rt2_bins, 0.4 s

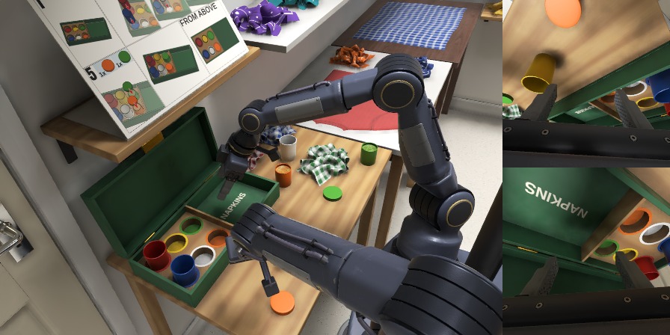R 576 -29 135, 39 26 -88, -55 84 0, 78. L 387 131 133, 30 -36 -88, 76 65 -1, 78. Base. Camera 94 556 802, 42 -65 -64, -87 -49 -8

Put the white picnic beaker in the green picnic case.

0 115 65 128 129 127 103 73 122 106 123 128 128 128 73 128 128 128
